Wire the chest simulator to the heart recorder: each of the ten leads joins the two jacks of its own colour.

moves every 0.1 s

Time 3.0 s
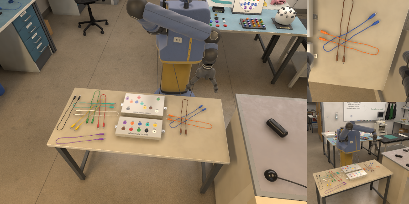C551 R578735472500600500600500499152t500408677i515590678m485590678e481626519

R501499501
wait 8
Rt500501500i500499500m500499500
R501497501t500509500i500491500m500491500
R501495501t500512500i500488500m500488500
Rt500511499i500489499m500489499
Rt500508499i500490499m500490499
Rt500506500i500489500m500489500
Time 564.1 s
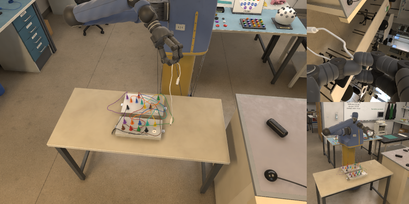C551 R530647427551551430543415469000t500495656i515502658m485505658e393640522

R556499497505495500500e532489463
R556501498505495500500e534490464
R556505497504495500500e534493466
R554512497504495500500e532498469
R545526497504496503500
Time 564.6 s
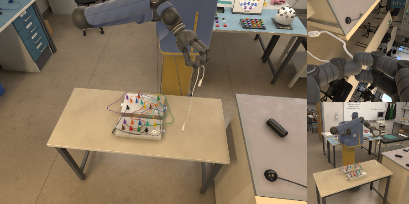C551 R559651424556557440546418466000t500495656i515502658m485505658e413634502

R534538498504497505500
R521547499504497506500
R510552499504497507500e510516487
R504551500503497508500e507515490
R503547500503498507500e506515491
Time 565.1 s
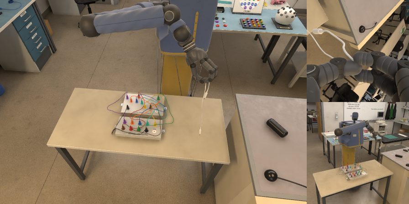C551 R569676423552567447557427463000t500495656i515502658m485505658e422639492

R503538500503499505500e504514493
R503527500502499504500
R502514502
R501504502
hold
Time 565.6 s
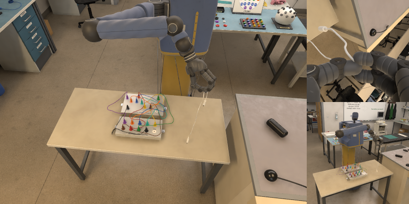C551 R570689423549571450562431462000t500495656i515502658m485505658e424643490

hold
hold
hold
R502499502
hold
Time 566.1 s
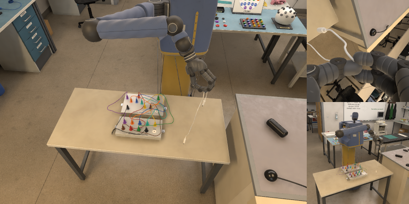C551 R570689423549571450562431462000t500495656i515502658m485505658e425643490

hold
R501498502
hold
hold
hold
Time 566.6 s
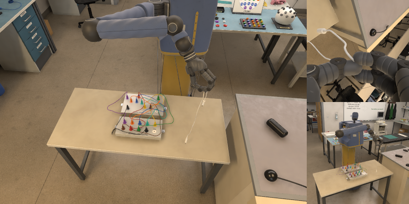C551 R570688423549571450562431462000t500495656i515502658m485505658e425643490

hold
hold
hold
hold
hold
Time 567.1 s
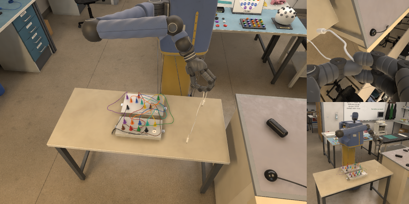C551 R570688423549571450562431462000t500495656i515502658m485505658e425643490

hold
hold
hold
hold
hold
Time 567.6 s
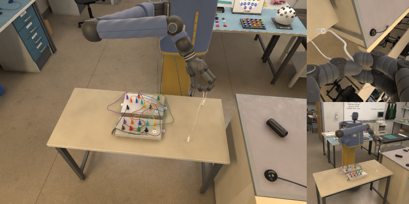C551 R570688423549571450562431462000t500495656i515502658m485505658e425643490

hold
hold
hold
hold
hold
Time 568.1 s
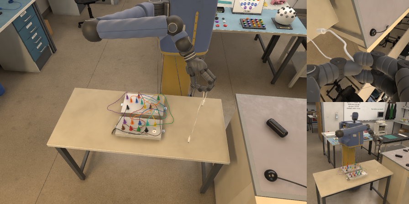C551 R570688423549571450562431462000t500495656i515502658m485505658e425643490

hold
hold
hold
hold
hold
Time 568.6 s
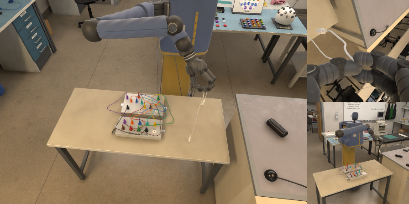C551 R570688423549571450562431462000t500495656i515502658m485505658e425643490

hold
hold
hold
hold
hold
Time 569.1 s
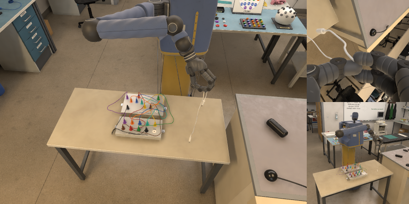C551 R570688423549571450562431462000t500495656i515502658m485505658e425643490

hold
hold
Ri500485490
hold
hold
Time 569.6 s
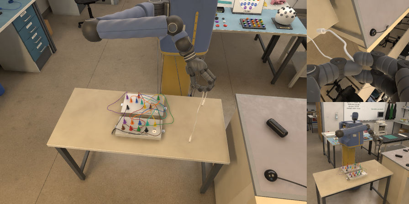C551 R570688423549571450562431462000t500495656i515502658m485505658e425643490

hold
hold
hold
R503508502501500502500
R505517504502500503500
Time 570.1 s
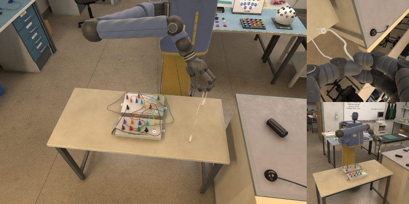C551 R570690423548572451562432461000t500495656i515502658m485505658e425643489

R508527506504500503500
R510532509504500504500
R513534514505499506500e516506488
R517532518505499507500e521501486
R520530521505499507500e524501485
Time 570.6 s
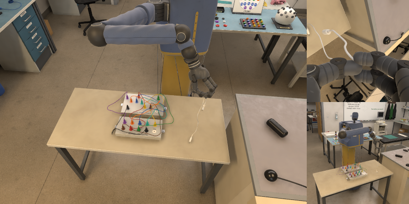C551 R574705428543579456567439457000t500495656i515502658m485505658e434645483

R521529522505498507500e526501485
R520528522505498507500
R520528522505498507500
R521528522506498507500e531497486
R522528523506498507500e533484489
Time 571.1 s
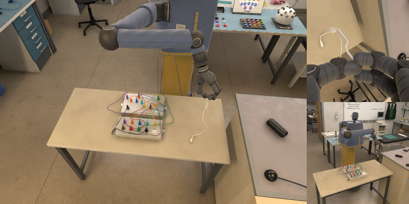C551 R584721439535587465575452455000t500495656i515502658m485505658e450645475

R521528523505498507500e534487489
R520528524505498506500e533501488
R518529524506498506500e532508488
R516530525506498507500e534499490
R515529525506498507500e535489493
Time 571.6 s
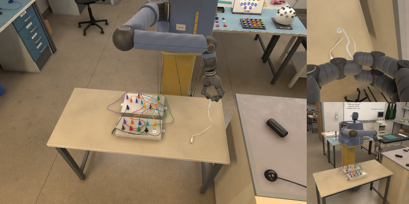C551 R593737451525594475582466453000t500495656i515502658m485505658e469641469

R515528526506498506500e533496493
R513528526506498506500e530508492
R511529526506498506500e530513492
R511530527506498506500
R511530527505498506500e534504495
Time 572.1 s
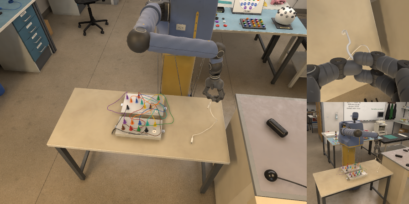C551 R600755466513598487587482454000t500495656i515502658m485505658e486643465

R510530528505498506500e536496497
R510529527506498506500e534503497
R508531526506498506500e528517495
R506532525506498506500e526523495
R502533523505496504500e519524496
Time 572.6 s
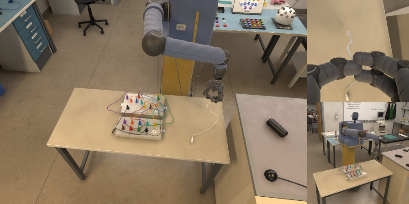C551 R604772480503600497590496456000t500495656i515502658m485505658e504647463

R498534521503495503500
R490535515501494501500
R484534510500494500500
R478534505500493500500
R475532502500493500500
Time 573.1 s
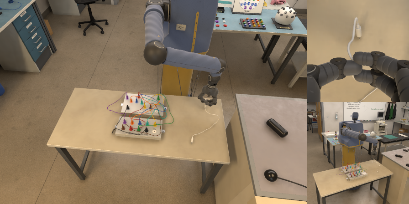C551 R598791486500600500594500466000t500495656i515502658m485505658e503660462

R473531498500493500500e475527500
R473530497500493500500e473526500
R474528497500493500500
R477524496499494500500
R481522498499495500500
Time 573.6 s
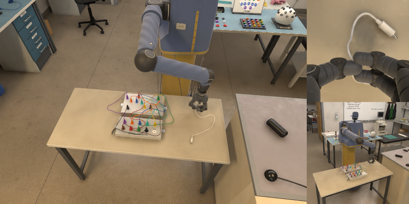C551 R583807485500600500598500478000t500495656i515502658m485505658e491671462

R487513498499496500500
R493506500
hold
R501499501
hold
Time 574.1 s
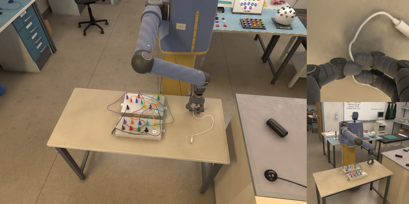C551 R580811484500600500598500482000t500495656i515502658m485505658e487674462

hold
hold
R500499500
hold
hold
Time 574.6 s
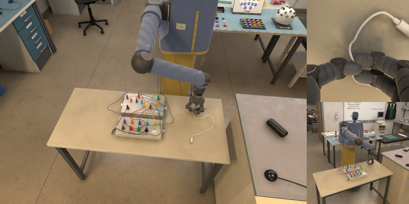C551 R579811484500600500598500482000t500495656i515502658m485505658e487674462

hold
hold
R501501501t500516488i500488491m500486492
R500502501t500504495i500499497m500497497
R500502501t500490501i500512501m500509501
Rt500485504i500517503m500514503
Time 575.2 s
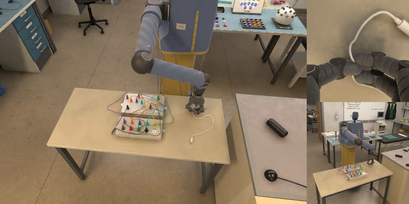C551 R579812484500600500598500482000t500495654i515503657m485505656e487674462

Rt500482505i500518503m500517504
R501498501t500485504i500513502m500515504
R501494501t500496500i500504500m500504501
R501489501t500501499i500499500
R501481501m500498500
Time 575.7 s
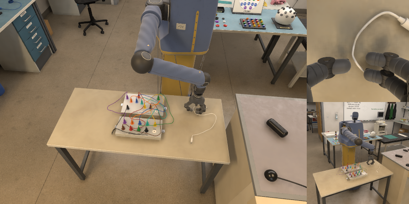C551 R579810484500600500598500482020t500478658i515521660m485520660e487673462

R501475501t500502500
R501468501m500499500e497478501
R501466501e495474501
R501477501
hold
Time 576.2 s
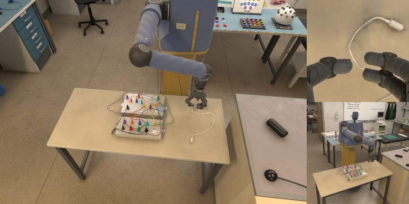C551 R579796484501600499598499482017t500480658i515519660m485519660e485662463

hold
R501499500
R502499501500498500500
R506499504500489500500
R510499508499479499500
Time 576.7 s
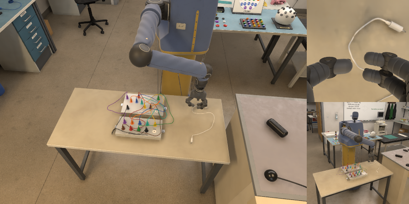C551 R580796484501600500599499484017t500480658i515519660m485519660e486662462

R518499513498468498500e514497499
R524499517496460497500e519493498
R530499521496456497500e528494498
R533498523495455498500e532495498
R530503522495456498500e529499499
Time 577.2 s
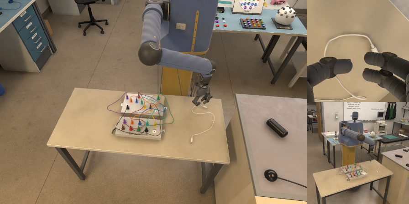C551 R593796493506600496583497556017t500480658i515519660m485519660e500659461

R523503517495459498500e522498500
R514513510496471499500
R507522506498485499500
R503516502499495499500
R501506501
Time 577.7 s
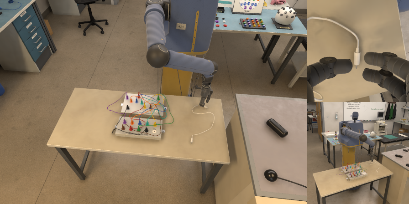C551 R600803498510599494550500586017t500480658i515519660m485519660e508663461

hold
R501499502500500500500
R501500501
R502509500
R502519499
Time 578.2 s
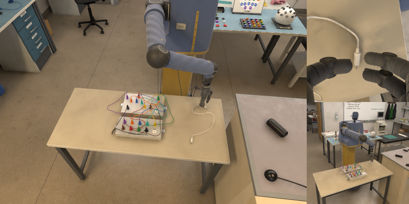C551 R600804498511599494550500586017t500480658i515519660m485519660e508665461

R501521500
R501516500
R501511501
R500508502
hold
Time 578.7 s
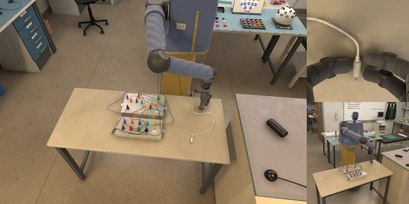C551 R600813498511599494550500586017t500480658i515519660m485519660e508672461

hold
hold
R501501500
R501502500i500500501
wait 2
Rt500505500i500496501m500495500
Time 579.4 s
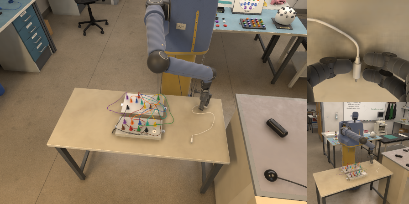C551 R600813498511599494551499586016t500480659i515518659m485519660e508672461

hold
Rm500495500
Rt500503500i500497502m500495500
R501500501t500498500i500497502m500499500
Rt500498500i500497501
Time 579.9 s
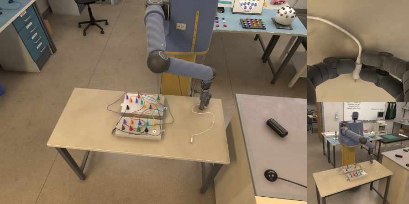C551 R600813498511599494551499586007t500484659i515513659m485513661e508672461

Rt500504497i500498499m500495497
Rt500514492i500492495m500488493
Rt500522486i500486491m500482489
Rt500522485i500484491m500481489
Rt500522485i500484491
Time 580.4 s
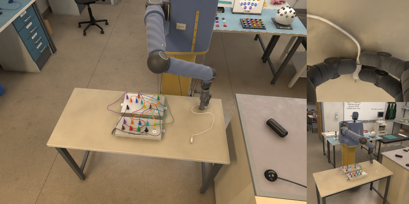C551 R600814498511599494551500586002t500486658i515510658m485512659e508673461

R501500501i500484491
Rt500522484m500479488
Ri500483491
R501499501
R501497501
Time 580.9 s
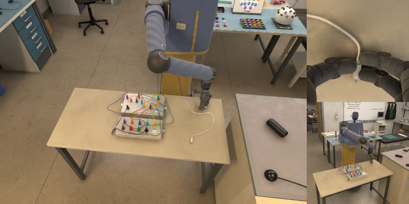C551 R600813498511599494551500586002t500487658i515510658m485512660e508672461

R501494501
R501489501
R501483501
R501478501
R501481501t500523483i500483490m500479487
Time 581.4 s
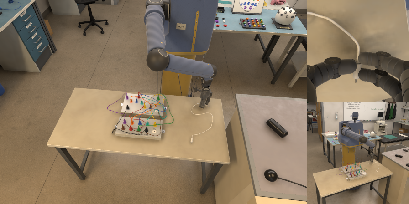C551 R600807498511599494550500586002t500487658i515510658m485512660e507668461

R501490501
hold
hold
R501499500
hold
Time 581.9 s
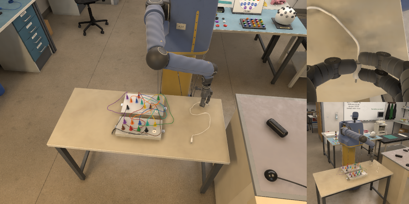C551 R600805498511599494551500586002t500487658i515510658m485512660e507666461

R501499501
hold
R499487501e499488501
R497469500e492473501
R487455498500501500500e476465502
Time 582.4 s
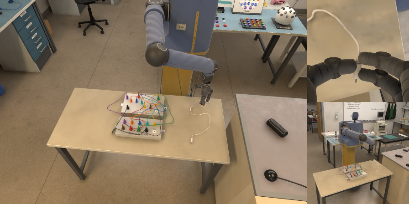C551 R599796497511599494551500586002t500487658i515510658m485512660e506661461

R474449495500502499500e460460505
R465458494501508496500e446462509
R465466494503517492500e430475511
R467474494504522489500e421493514
R469481494505524487500e417506518
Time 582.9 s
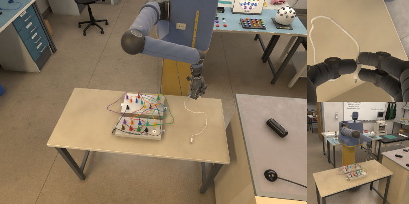C551 R582778494522597493570489571002t500487658i515510658m485512660e477645466

R471486495506525487500
R472489496507525487500
R473492496508525486500
R473495496509524486500
R473497495510523486500e425527542
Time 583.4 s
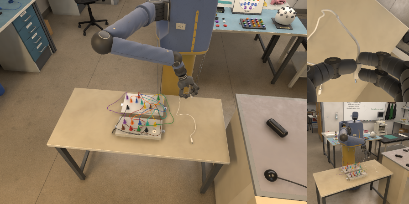C551 R569773491540591492587465534002t500487658i515510658m485512660e435655480

R474499496510523487500
R474499496511522486500
R473500496513522486500
R472500495514522485500
R471500495516522484500e443523562
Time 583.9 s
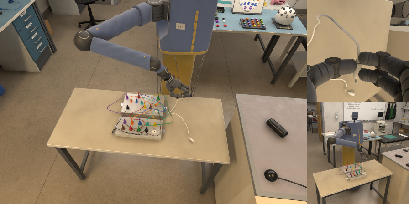C551 R553773488560579491577439483002t500487658i515510658m485512660e402669505

R468501494518523483500
R466501494520524482500
R463501494524525480500
R459501493528525478500e463515569
R457501493531524477500e471510562
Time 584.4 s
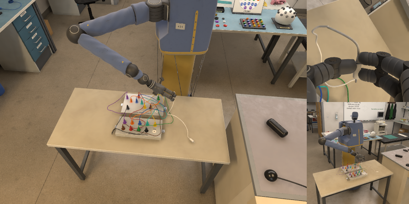C551 R534773484580559490535440428002t500487658i515510658m485512660e379679539

R457502492533523477500
R457504493535520476500
R458509493535517477500
R461522493531513480500
R468534494523509485500
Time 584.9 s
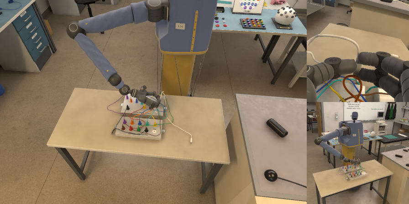C551 R512779480594531489492489401002t500487658i515510658m485512660e371685560

R483538498512504492500e505518492
R496532500504501497500e507515486
R503517501e504508491
R502505501e501503498
hold
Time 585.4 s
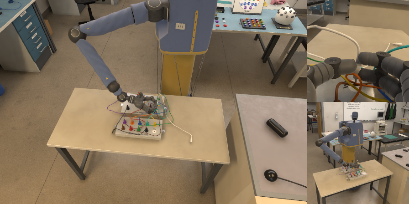C551 R509790479596527489490497401002t500487658i515510658m485512660e373691557

hold
hold
hold
R502499500
hold
hold
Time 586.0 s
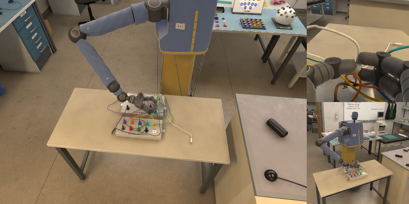C551 R509790479596527489490497401002t500487658i515510658m485512660e373691557

R503504501e500508500
R505510501500500501500
R505509500
R504504500
R503502501
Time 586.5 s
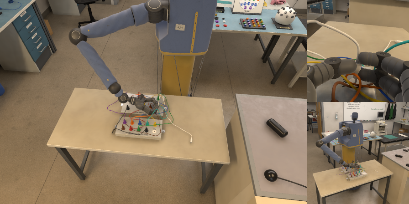C551 R510794479595528489490497401002t500487658i515510658m485512660e374694555

hold
hold
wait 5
R500499502
R501500502
R502501502
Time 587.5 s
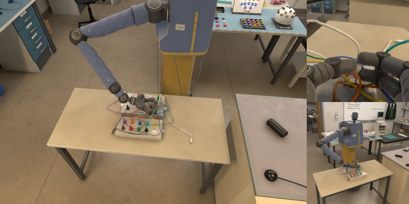C551 R511795479595528489490497401002t500487658i515510658m485512660e374694555

R502502501
R501503501
R500504501
hold
hold
